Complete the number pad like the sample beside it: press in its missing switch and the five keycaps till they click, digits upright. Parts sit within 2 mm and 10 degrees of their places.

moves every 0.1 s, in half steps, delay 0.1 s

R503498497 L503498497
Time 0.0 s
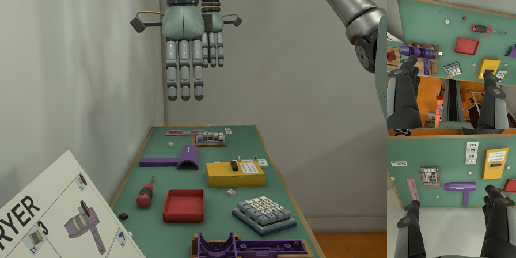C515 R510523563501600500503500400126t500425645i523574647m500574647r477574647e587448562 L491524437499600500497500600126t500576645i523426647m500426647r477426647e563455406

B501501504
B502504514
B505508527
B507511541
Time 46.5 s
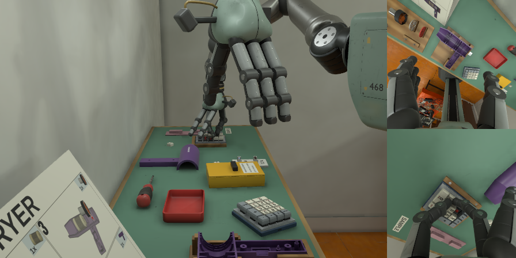C515 R515588589499600500426500432000t500492644i523600632m500509647r477600632e579476597 L511524388499600500452500588126t500576645i523426647m500426647r477426647e588455393

Ri500495504r500495504
Ri500495504r500495504
Ri500494504r500494504
R501520498
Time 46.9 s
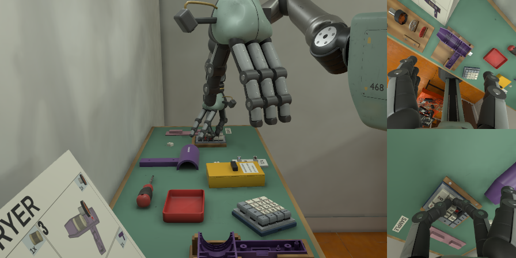C515 R515588589499600500426500432000t500492643i523594636m500510646r477594636e578476597 L511524388499600500452500588126t500576645i523426647m500426647r477426647e588455394

R503506499t500498501i500501499m500496498r500501499
R502488501t500490502i500508495m500506500r500508495
R502468507500500500500t500484502i500511492m500513500r500511492
R504450518m500514501
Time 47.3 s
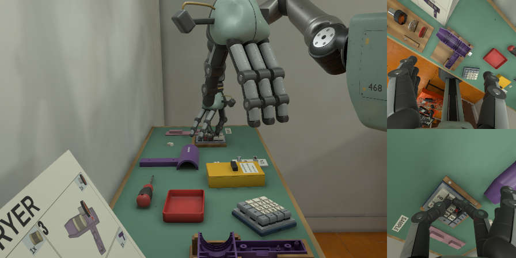C515 R515588589500600500427500432001t500490644i523594636m500509646r477594636e579476597 L510524388500600500452500588126t500576645i523426647m500426647r477426647e588455394

R502452549499506502500
R498464584500512500500
R493480610500520500500m500502500
R490490624500526500500
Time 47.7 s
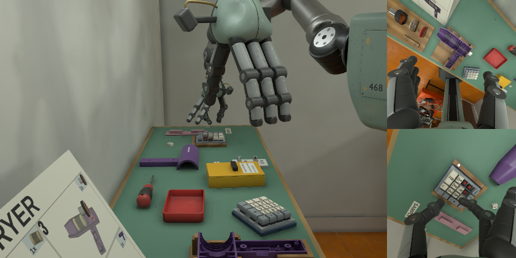C515 R514578603500600500422500437028t500476645i523602630m500522647r477602630e582472596 L511524388499600500452500588126t500576645i523426647m500426647r477426647e589455393

R492496624500532500500
R494498625500536500500
R494502625502538501500
R493508623502538501500
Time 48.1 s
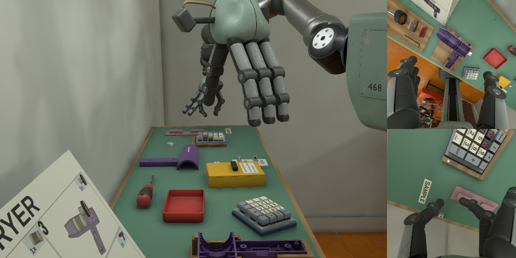C515 R512578631500600499409500458029t500476645i523602630m500523647r477602630e576475596 L511524388499600500452500588126t500576645i523426647m500426647r477426647e589455393

R493520610502536501500
R496534596502534501500
R496542566502528501500
R499544540502522501500
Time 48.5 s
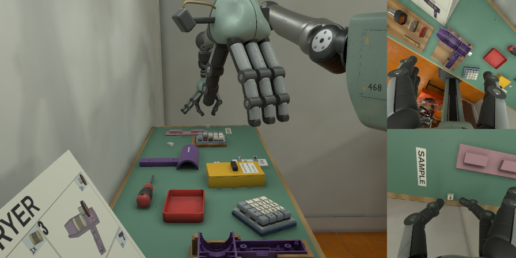C515 R511582651500600499402500480029t500476645i523602630m500523647r477602630e562488597 L511524388499600500452500588126t500576645i523426647m500426647r477426647e589455393

R500536517502516501500
R503524503502510501500
R503512499
hold
